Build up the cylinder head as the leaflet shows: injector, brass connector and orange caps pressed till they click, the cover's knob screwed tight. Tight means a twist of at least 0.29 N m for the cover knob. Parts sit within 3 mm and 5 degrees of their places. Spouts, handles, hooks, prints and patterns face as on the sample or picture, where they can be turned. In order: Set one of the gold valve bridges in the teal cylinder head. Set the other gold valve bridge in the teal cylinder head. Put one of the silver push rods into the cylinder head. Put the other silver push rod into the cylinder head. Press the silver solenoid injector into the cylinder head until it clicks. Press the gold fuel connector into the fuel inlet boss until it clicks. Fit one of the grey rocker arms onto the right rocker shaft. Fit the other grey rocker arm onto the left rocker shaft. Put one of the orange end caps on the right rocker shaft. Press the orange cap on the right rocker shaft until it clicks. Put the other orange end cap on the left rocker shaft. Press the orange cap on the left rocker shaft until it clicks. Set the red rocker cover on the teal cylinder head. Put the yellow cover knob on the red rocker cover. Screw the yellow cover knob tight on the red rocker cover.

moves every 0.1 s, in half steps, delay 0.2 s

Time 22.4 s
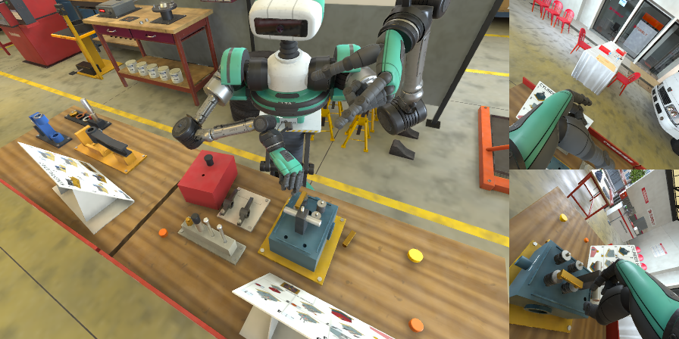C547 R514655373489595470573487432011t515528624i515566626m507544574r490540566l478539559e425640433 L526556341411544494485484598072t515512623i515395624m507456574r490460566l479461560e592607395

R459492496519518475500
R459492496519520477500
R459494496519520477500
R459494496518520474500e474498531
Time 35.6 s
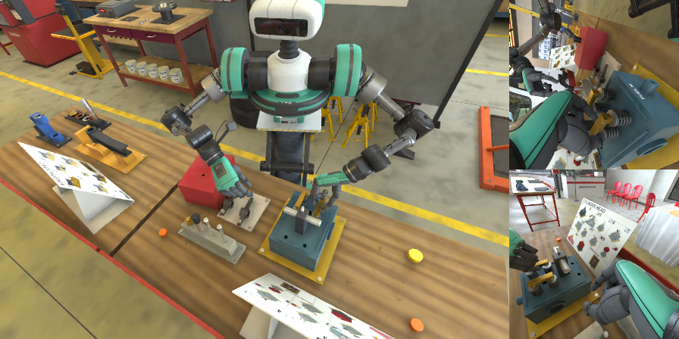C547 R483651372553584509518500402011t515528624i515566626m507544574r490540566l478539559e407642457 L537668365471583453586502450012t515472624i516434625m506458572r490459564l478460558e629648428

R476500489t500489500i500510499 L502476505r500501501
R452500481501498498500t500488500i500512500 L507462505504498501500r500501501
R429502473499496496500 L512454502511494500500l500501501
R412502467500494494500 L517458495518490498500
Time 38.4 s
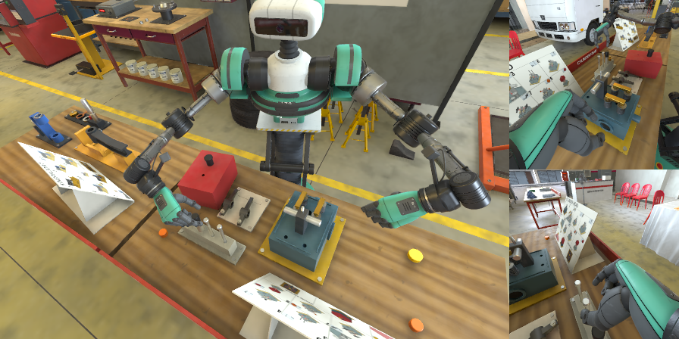C547 R443659355559579516527499404030t515516624i515578626m507544574r490540566l478539559e410641452 L569651349481584551594500534012t515472624i515434626m506457574r490460566l478461560e617634409

hold
R508526503t500506500i500494500 L500498500500500500500
R513550505t500511500i500488500
R515550505t500512500i500488500
R511532504t500511500i501487500
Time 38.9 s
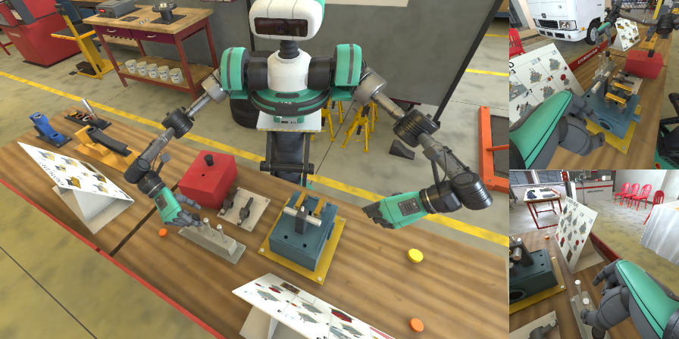C547 R444662355559579516527499404027t515518624i515575626m507544574r490540566l478539559e410644453 L569651349481584551594500535012t515472624i515434626m506457574r490460566l478461560e617634409

R506514502t499510500i500494500e497500503 L499500502
R502504501t500505500i501494500
Rt500503500i500496500
R500500500t500500499i500496499
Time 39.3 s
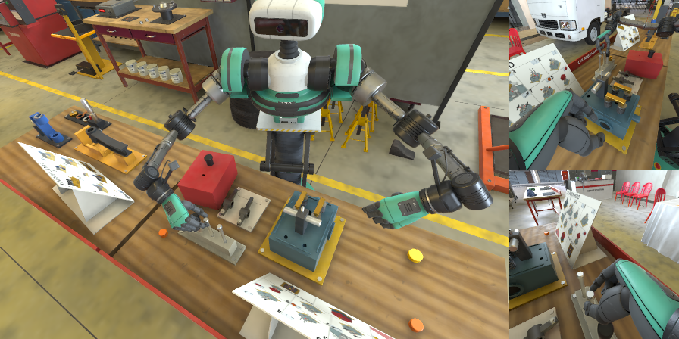C547 R446668356559579516527499404007t515531624i515562626m507544574r490540566l478539559e410645454 L569651349481584551594500535012t515472624i515434626m506457574r490460566l478461560e617634409

Rt501506498i501493497m500500499r500500499l501500499
Rt501511497i502489496m500500497r500500497l501500497
Rt501514496i502489496
Rt501513496m500500497r500500497
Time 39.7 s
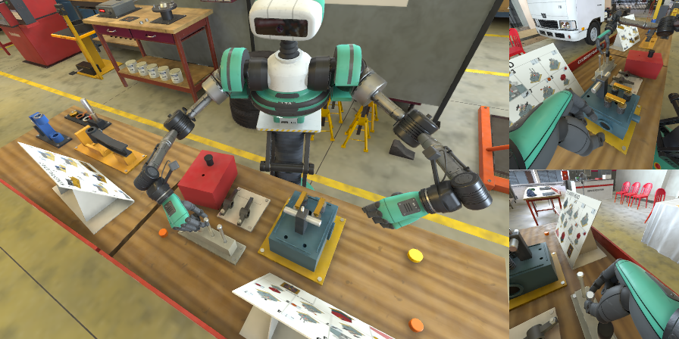C547 R446668356559579516527499404005t515531624i516560625m507544574r490540566l479539559e410645454 L569651349481584551594500535012t515472624i515434626m506457574r490460566l478461560e617634409

R500496500i502488496m500500497r500500497l500500498
R500482500m500500497l500500498
R500466500m500500497r500500497l501501498
R500454500m500500497r500500497l501501498
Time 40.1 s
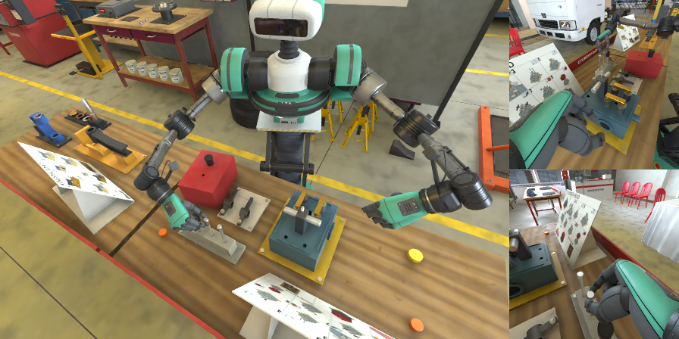C547 R446667356559579516527499404004t515533624i516560625m507544569r490540561l479540555e410644454 L569651349481584551594500535012t515472624i515434626m506457574r490460566l478461560e617634409

R500450500
R500448500m500500497r500501497l500500498
R502448501
R509446499m500500497l500501498
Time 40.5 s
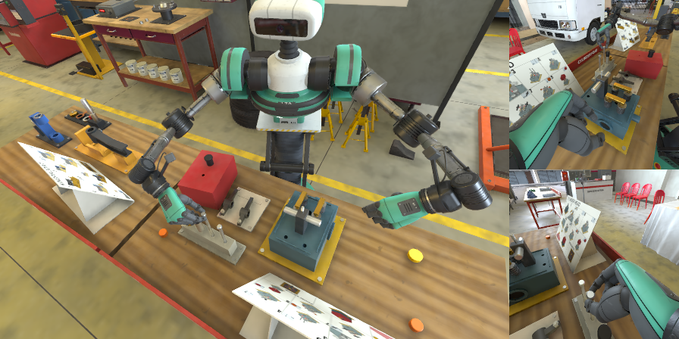C547 R446659356559579516527499404004t515533624i516560625m507544567r490540559l479540553e410642453 L569651349481584551594500535012t515472624i515434626m506457574r490460566l478461560e617634409

R523446495
R553458487m500501498r499501499l500501499
R583472481
R599480478
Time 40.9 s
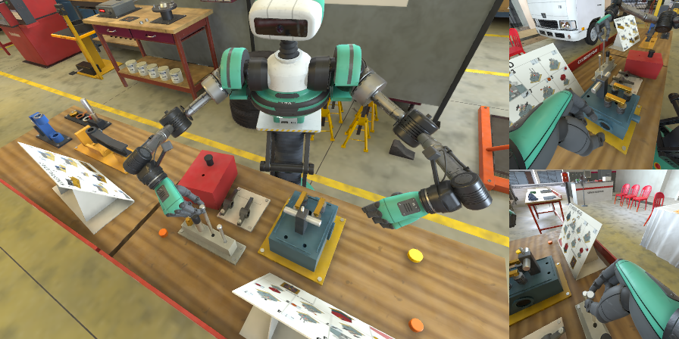C547 R449648355559579516527499404004t515533624i516560625m507544564r490541557l479541551e409639451 L569651349481584551594500535012t515472624i515434626m506457574r490460566l478461560e617634409

R604482477r500502499e526496463
R602484477500500500500
R602484477
R602484477
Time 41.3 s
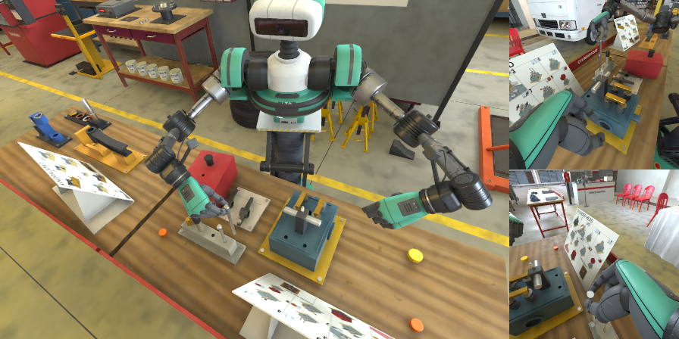C547 R473643350559579517527500404005t515533624i516560625m507545563r490543556l478542551e416638441 L569651349481584551594500535012t515472624i515434626m506457574r490460566l478461560e617634409

R604484477
R604482477
R602482477
R602482477
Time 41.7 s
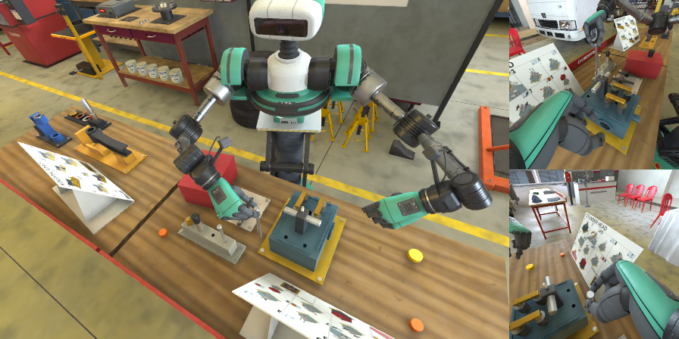C547 R492641345559579517527500404005t515533624i516560625m507545563r490543556l478542551e423638433 L569651349481584551594500535012t515472624i515434626m506457574r490460566l478461560e617634409

R602484477
R595488478e556478462
R581494482 Le504494501
R551510488
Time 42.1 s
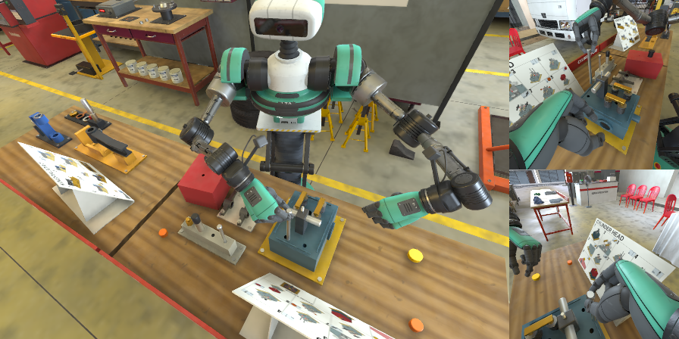C547 R516637340559579517528500404005t515533624i516560625m507545563r490543556l478542551e439634422 L569651349481584551594500535012t515472624i515434626m506457574r490460566l478461560e617634409

R523522495
R504520501
hold
hold
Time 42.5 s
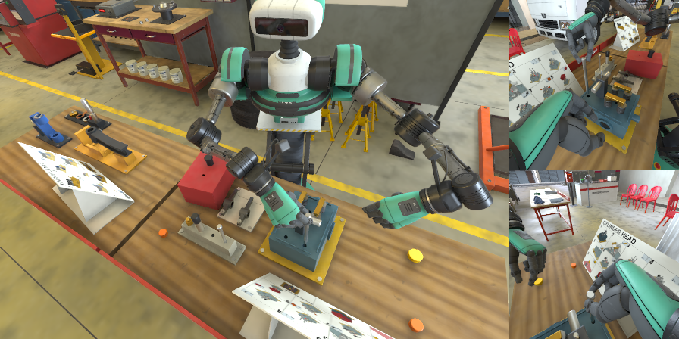C547 R523640338559579517527500404005t515533624i516560625m507545563r490543556l478542551e443633420 L569651349481584551594500535012t515472624i515434626m506457574r490460566l478461560e617633409

R500498500
hold
R500502500
R500506500499500502500
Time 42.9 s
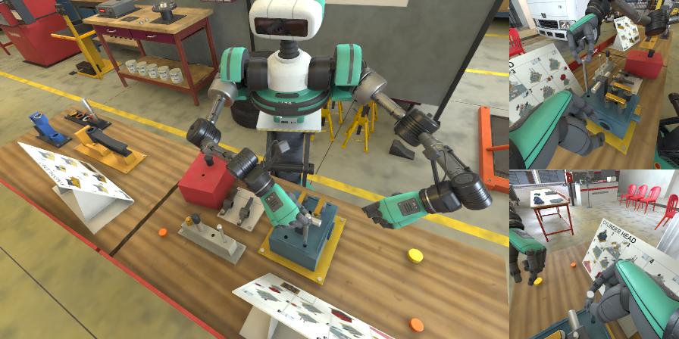C547 R523640338559579517527500404005t515533624i516560625m507545563r490543556l478542551e443634420 L569651349481584551594500535012t515472624i515434626m506457574r490460566l478461560e617633409

R500508500t502512496
R502508501
R501510503
R501510503502500501500
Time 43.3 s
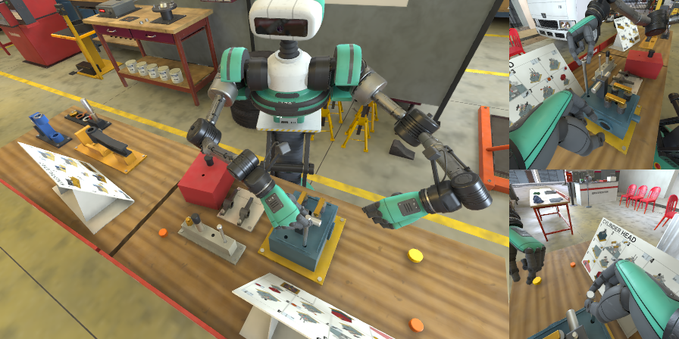C547 R523642338558580516527500404005t515533624i516560625m507545563r490543556l478542551e444634420 L569651349481584551594500535012t515472624i515434626m506457574r490460566l478461560e617633409

R499508502
R500506500
R500508500
R500508500
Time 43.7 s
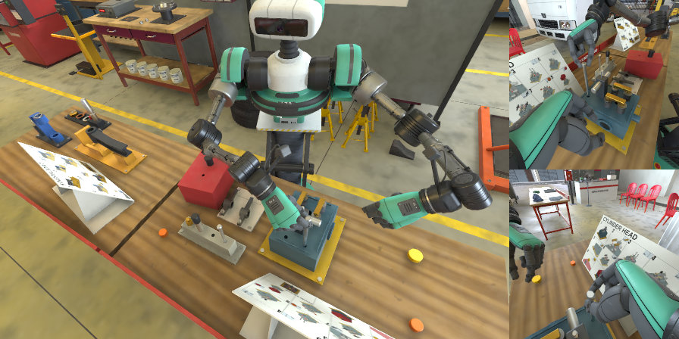C547 R524644338558580517527501404005t515533624i516560625m507545563r490543556l478542551e444635421 L569651349481584551594500535012t515472624i515434626m506457574r490460566l478461560e617633409

R499504502
hold
hold
hold
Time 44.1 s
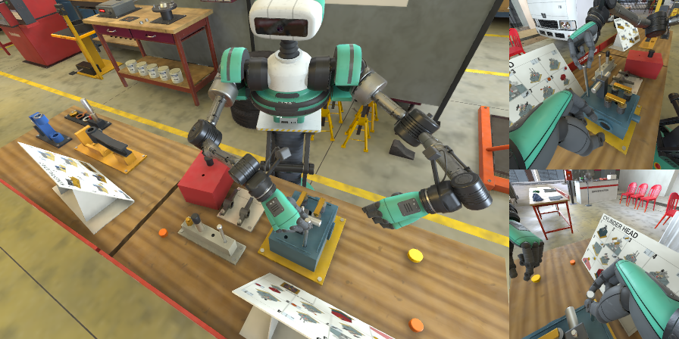C547 R523646338558580517527501404005t515533624i516560625m507545563r490543556l478542551e444636421 L569651349481584551594500535012t515472624i515434626m506457574r490460566l478461560e617633409

hold
R500516500
R500536500
R500554500
R498558499498500499500
R497562501
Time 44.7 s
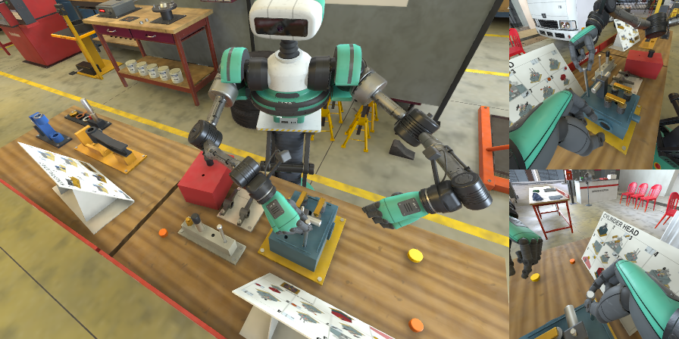C547 R524651338558580517527501404005t515533624i516560625m507545563r490543556l478542551e444639422 L569651349481584551594500535012t515472624i515434626m506457574r490460566l478461560e617633409

R497558501
R500548500
R500534500
R499522502
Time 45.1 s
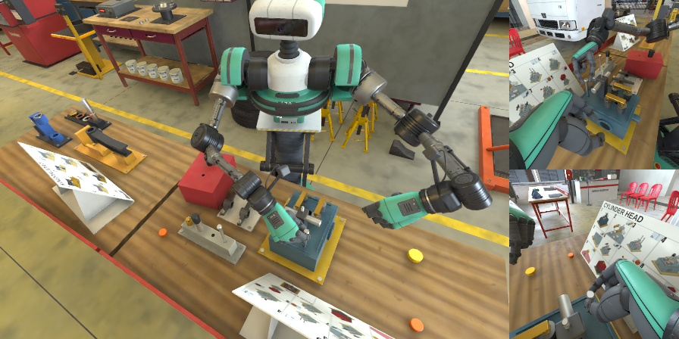C547 R523663338558579516527500404005t515533624i516560625m507545563r490543556l478542551e444645425 L569651349481584551594500535012t515472624i515434626m506457574r490460566l478461560e617633409

R499514502
R500506500
hold
hold
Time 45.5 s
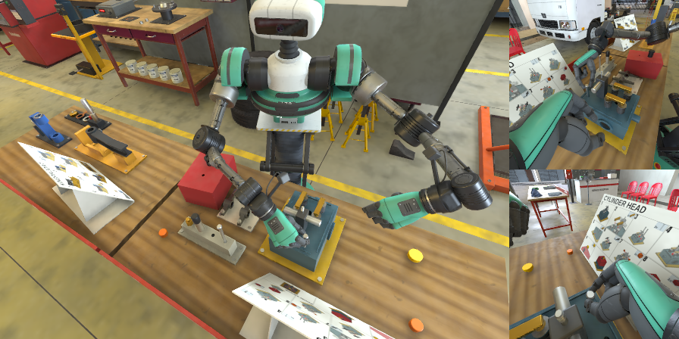C547 R523668338559579516527500404005t516533624i516560625m507545563r490543556l478542551e444646425 L569651349481584551594500535012t515472624i515434626m506457574r490460566l478461560e617633409

Rt501506498i501494498
Rt499500500i500499500
Rt500499500i500501500
Rt500499500i500502500
Rt500498500i500502500
Ri500502500
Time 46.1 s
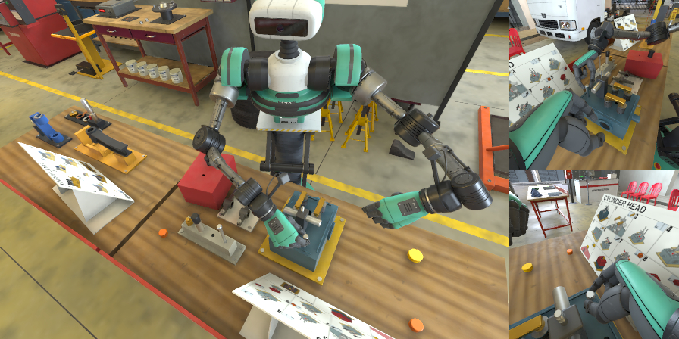C547 R523668338558579516527500404007t516531624i516561625m507545563r490543556l478542551e444646425 L569651349481584551594500535012t515472624i515434626m506457574r490460566l478461560e617633409

hold
Ri500502500m500499504r500499504l500500502
Ri499502500m500499506l500499503
Rt499499500r500498507l501498506
Ri499501500m500498505
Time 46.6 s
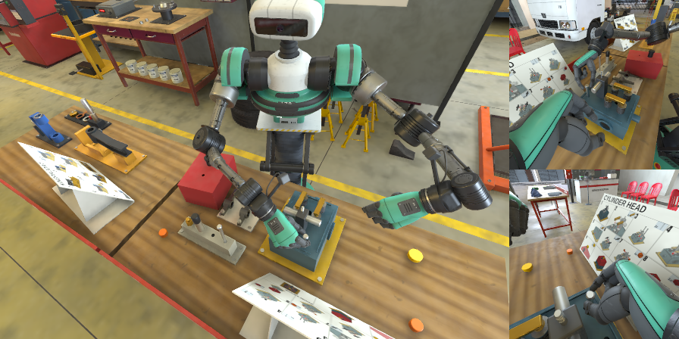C547 R523668338558579516527500404010t516529624i516563625m507545563r490543556l478542551e444646425 L569651349481584551594500535012t515472624i515434626m506457574r490460566l478461560e617633409

Rm499498504r500500504l500500503
Rm499499504r500500502l500500502
R500488500t500494500i500506500r500500502l500500502
R500472500t500488501i500511500l500499502
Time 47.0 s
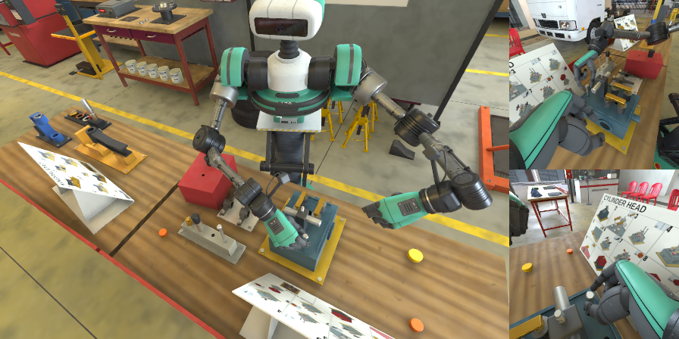C547 R523668338558579516527500404010t515529624i515565625m506542571r490541563l479540557e444646425 L569651349481584551594500535012t515472624i515434626m506457574r490460566l478461560e617633409

R489458502t500488501i500511500m500501502r500500502
R464454506t500492500r500499501
R435460511i500503500e453486513
R412474514e443492524
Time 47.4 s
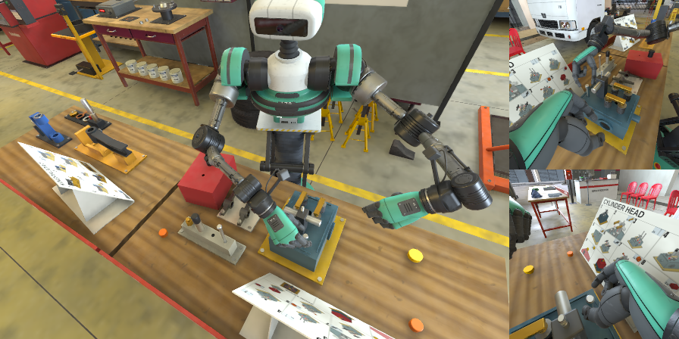C547 R522662338558580516527500404026t515518625i515576625m506543573r490541565l478539559e442644425 L569651349481584551594500535012t515472624i515434626m506457574r490460566l478461560e617633409

R399486515e442498532
R395488516e445498536
R395486516e449496535
R394488518e452494534
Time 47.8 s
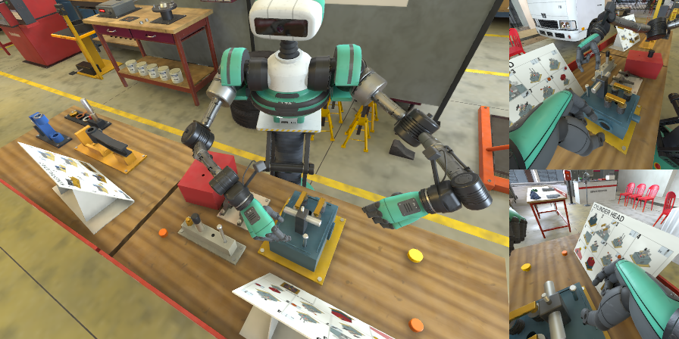C547 R503657341558580516527499404029t515516624i515577625m506543574r490540566l478539559e430643431 L569651349481584551594500535012t515472624i515434626m506457574r490460566l478461560e617633409

R395488516
R395488516501500498500
R395488516
R395488516
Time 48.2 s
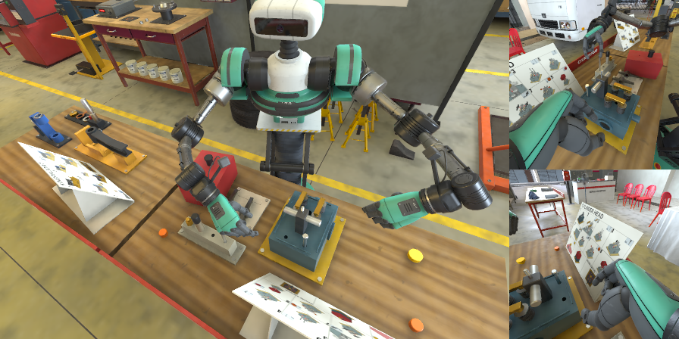C547 R483655344558580516527499404029t515516624i515577625m506543574r490540566l478539559e422642437 L569651349481584551594500535012t515472624i515434626m506457574r490460566l478461560e617633409

R404494515
R418508516
R444522514
R480530508
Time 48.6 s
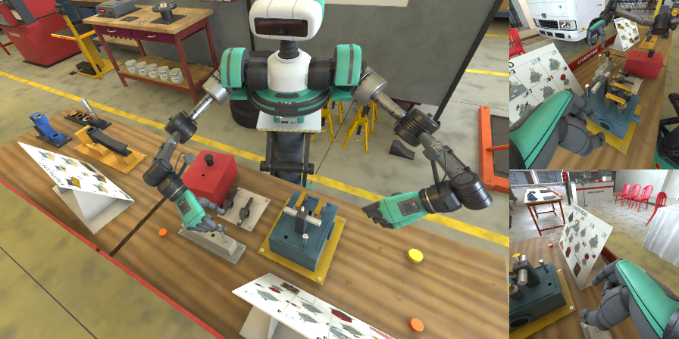C547 R459653347559579516527499404029t515516624i515577625m506543574r490540566l478539559e415640444 L569651349481584551594500535012t515472624i515434626m506457574r490460566l478461560e617633409

R499526504
R506514502
hold
hold
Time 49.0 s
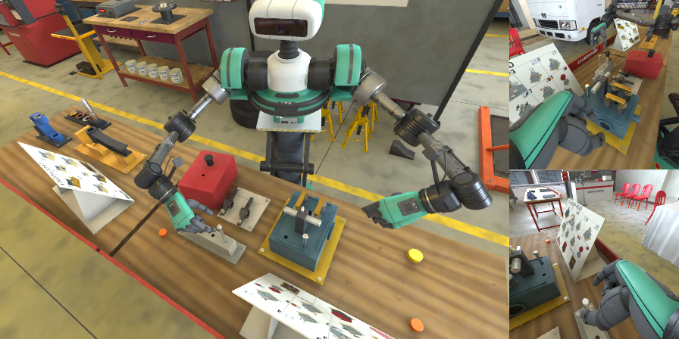C547 R454658349559579516527499404029t515516624i515577625m506543574r490540566l478539559e414641446 L569651349481584551594500535012t515472624i515434626m506457574r490460566l478461560e617633409

hold
R508526501t500506500i500494500
R516550503t500512500i500489500e502514507
R516550503t500512500i500488500
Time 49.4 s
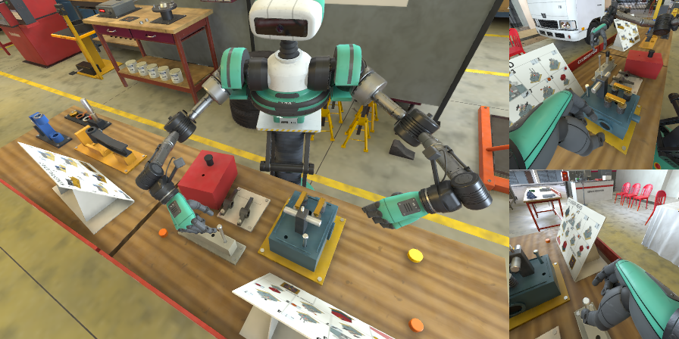C547 R455660349559579516527499404028t515517624i515577626m506543574r490540566l478539559e414642446 L569651349481584551594500535012t515472624i515434626m506457574r490460566l478461560e617633409

R509530503499500502500t500511500i500487500
R506516502t500509500i500494500
Rt500503500i500494500
Rt500503500
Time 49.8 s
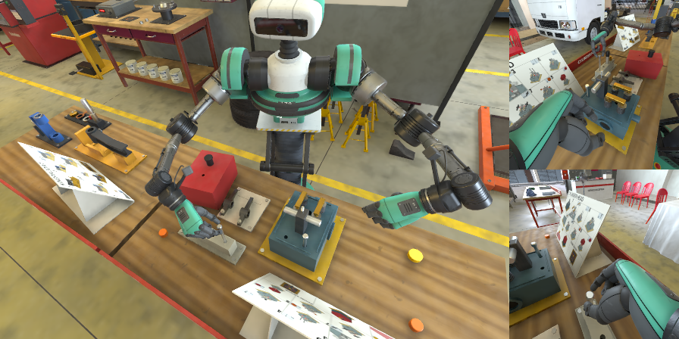C547 R457668349559579516527500404007t515531624i515562626m506543574r490540566l478539559e415645448 L569651349481584551594500535012t515472624i515434626m506457574r490460566l478461560e617633409

Rt500501499i500495498
Rt501507498i502492497m500500498r500501498l501500499
Rt501512496i502488495m500500497r500500497l501501497
Ri502489496
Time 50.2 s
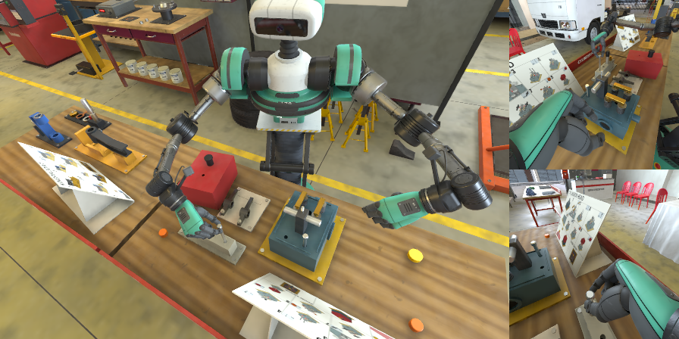C547 R457668349559579516527500404005t515531624i516560625m506543574r490540565l478539559e415645447 L569651349481584551594500535012t515472624i515434626m506457574r490460566l478461560e617633409

Rt501512496m500500497r500500497
Rm500500497r500500497l500500498
Rm500500497l500500498
R500496500m500500497r500500497l500500498
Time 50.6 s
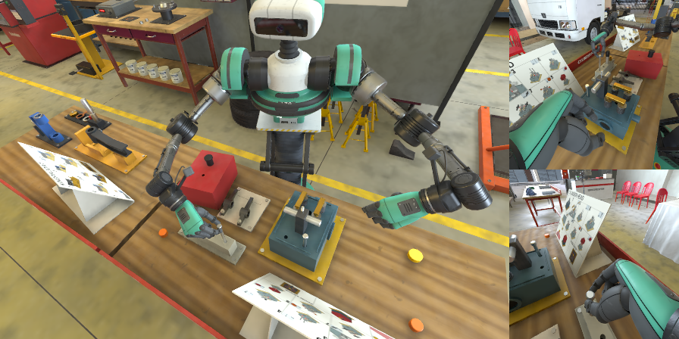C547 R457668349559579516527500404004t515532624i516559625m506544571r490540562l479540556e415645447 L569651349481584551594500535012t515472624i515434626m506457574r490460566l478461560e617633409

Rm500500497l500501498
hold
Rm500500497r500501498l500501498
hold
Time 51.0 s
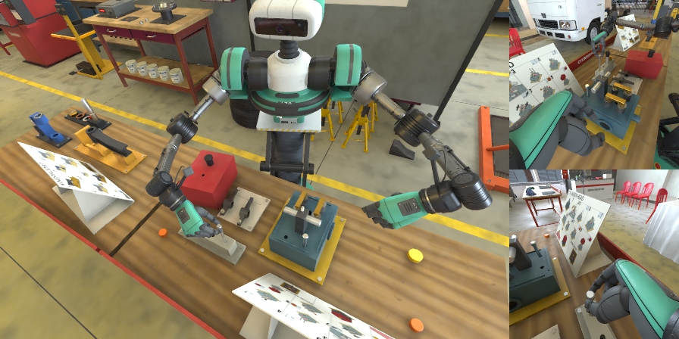C547 R457668349559579516527500404004t515533624i516559625m506544565r490541558l478541553e415645447 L569651349481584551594500535012t515472624i515434626m506457574r490460566l478461560e617633409

hold
R499482502t502511497m500501498r499501498l500501498
R499466502
R500454500
R502452501t502512497r500502499
R500450500
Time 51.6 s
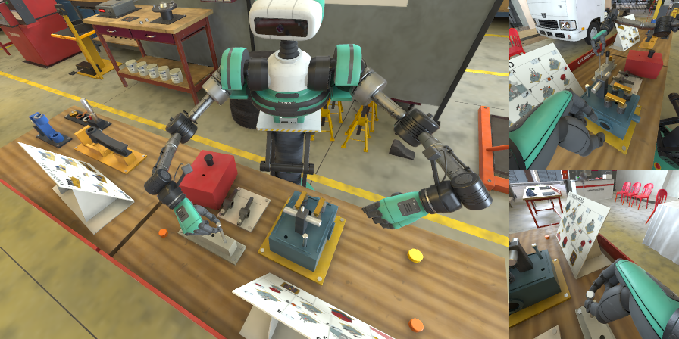C547 R457665349559580516527499404005t515532624i516559625m506545563r490542556l478542551e414644447 L569651349481584551594500535012t515472624i515434626m506457574r490460566l478461560e617633409

R502452501
R506448500
R515448499501500498500
R542454496
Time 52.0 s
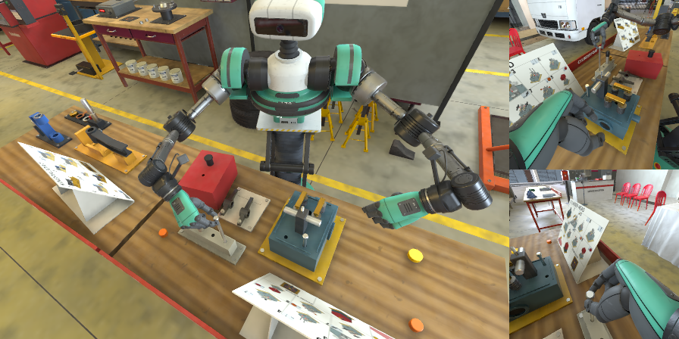C547 R457654349558580516527500404005t515533624i516560625m506545563r490543555l478542550e414639445 L569651349481584551594500535012t515472624i515434626m506457574r490460566l478461560e617633409

R572464496
R591470494
R599474495e520492473
R602476494
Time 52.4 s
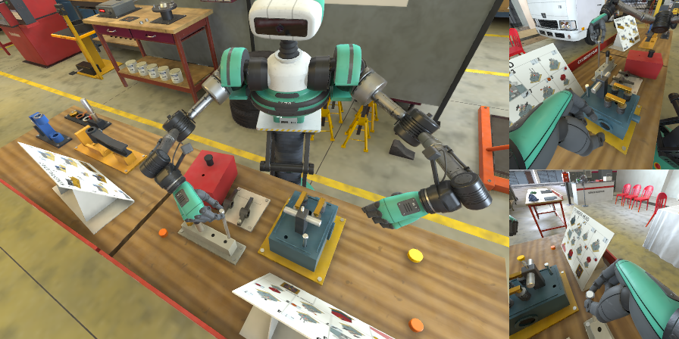C547 R468645348559579516527500404005t515533624i516560625m506545563r490543555l478542550e417638440 L569651349481584551594500535012t515472624i515434626m506457574r490460566l478461560e617633409

R599478495
R600478493
R598478494
R591482494
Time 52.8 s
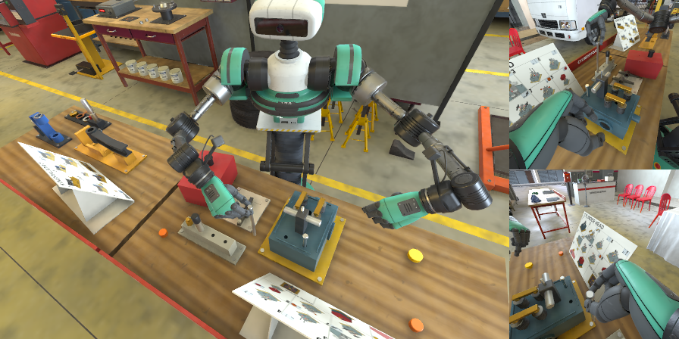C547 R490640347559579516527500404005t515533624i516560625m506545563r490543555l478542550e423636433 L569651349481584551594500535012t515472624i515434626m506457574r490460566l478461560e617633409

R578488496
R549506498
R522520499
R504518501500500500500
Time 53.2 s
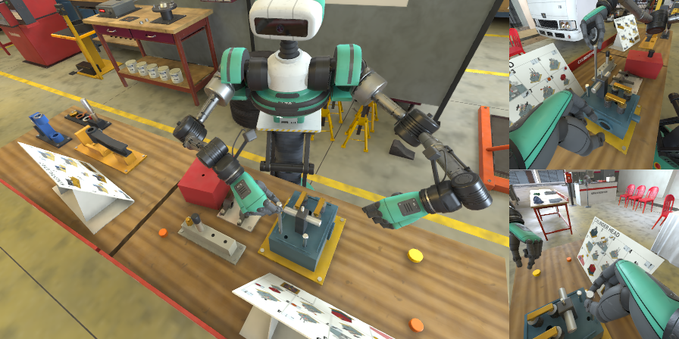C547 R508637346559579517527500404005t516533624i516560625m506545563r490543555l478542550e431636427 L569651349481584551594500535012t515472624i515434626m506457574r490460566l478461560e617633409

hold
hold
hold
hold
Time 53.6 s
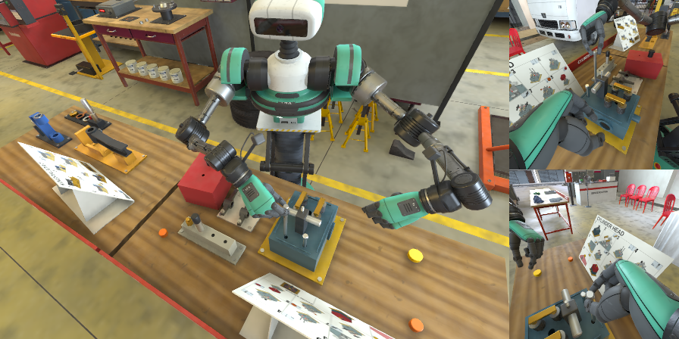C547 R509640346559579516527500404005t516533624i516560625m506545563r490543555l478542550e431637428 L569651349481584551594500535012t515472624i515434626m506457574r490460566l478461560e617633409

hold
hold
R500500500
R500500500
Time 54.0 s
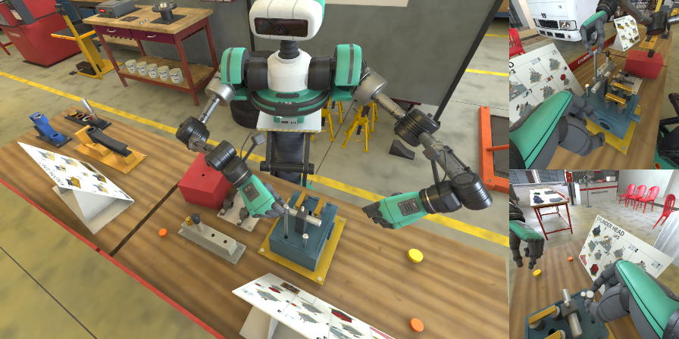C547 R509640346559579516527500404005t516533624i516560625m506545563r490543555l478542550e431637428 L569651349481584551594500535012t515472624i515434626m506457574r490460566l478461560e617633409

hold
hold
R499500502
R499504502
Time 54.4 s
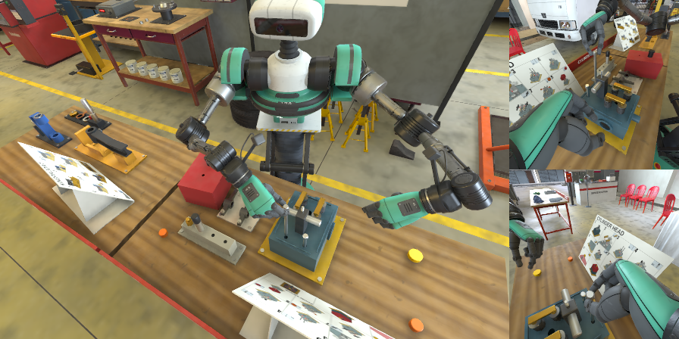C547 R509640346559579516527500404005t516533624i516560625m506545563r490543555l478542550e431637428 L569651349481584551594500535012t515472624i515434626m506457574r490460566l478461560e617633409

R498508499
R498510499
R500508500501500498500
R500508500
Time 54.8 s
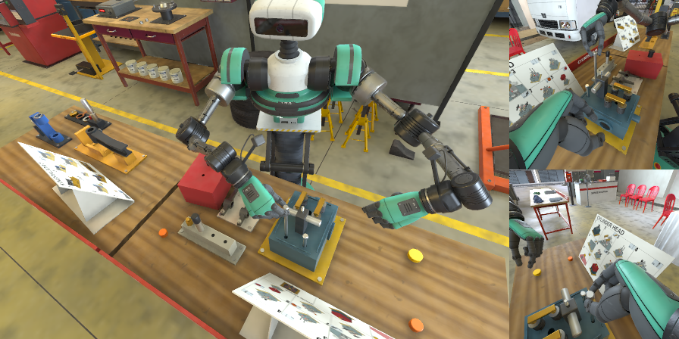C547 R509642346559579517527500404005t516533624i516560625m506545563r490543555l478542550e431638428 L569651349481584551594500535012t515472624i515434626m506457574r490460566l478461560e617633409

R500508500
R499508502502500501500
R499508502
R499510502
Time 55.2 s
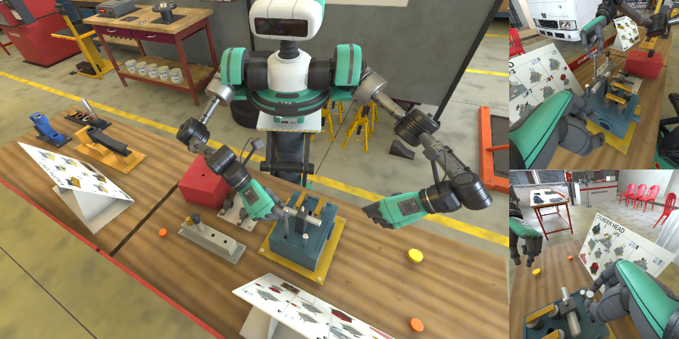C547 R509644346559579517527500404005t516533624i516560625m506545563r490543555l478542550e431639428 L569651349481584551594500535012t515472624i515434626m506457574r490460566l478461560e617633409

R500508500
hold
hold
hold
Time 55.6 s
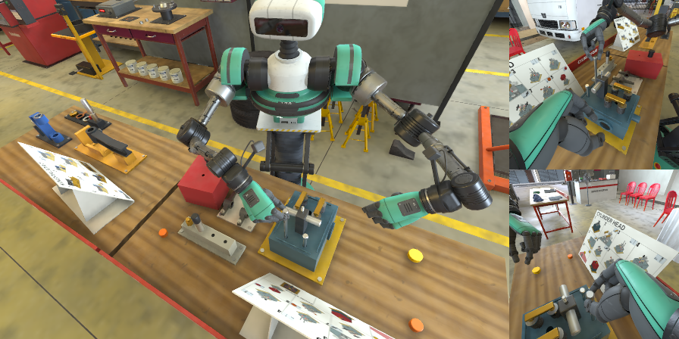C547 R509646346559579517527501404005t516533624i516560625m506545563r490543555l478542550e431639429 L569651349481584551594500535012t515472624i515434626m506457574r490460566l478461560e617633409

hold
R501516503
R501536503
R500552500
